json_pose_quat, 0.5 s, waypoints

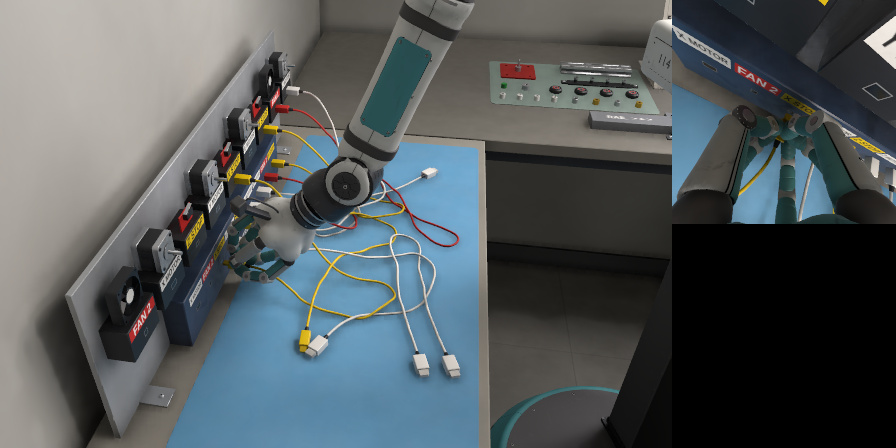R 774 -82 52, 69 -21 -69, -53 -80 -28, 8, tips 0 -12 141, 5 -2 138, 6 8 139, -3 14 141, -11 -9 142. Camera 723 708 688, -10 -80 -59, -99 14 -1
{"arm": {"position": [0.774, -0.082, 0.052], "rotation": [0.019, -0.864, 0.314, -0.394], "gripper": 0.008, "thumb": [0.000, -0.012, 0.141], "index": [0.005, -0.002, 0.138], "middle": [0.006, 0.008, 0.139], "ring": [-0.003, 0.014, 0.141], "little": [-0.011, -0.009, 0.142]}}

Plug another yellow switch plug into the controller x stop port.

{"arm": {"position": [0.783, -0.085, 0.053], "gripper": 0.000, "thumb": [0.000, -0.003, 0.135], "index": [-0.006, 0.002, 0.129], "middle": [-0.003, -0.004, 0.129], "ring": [0.001, -0.006, 0.128], "little": [0.007, 0.004, 0.127]}}
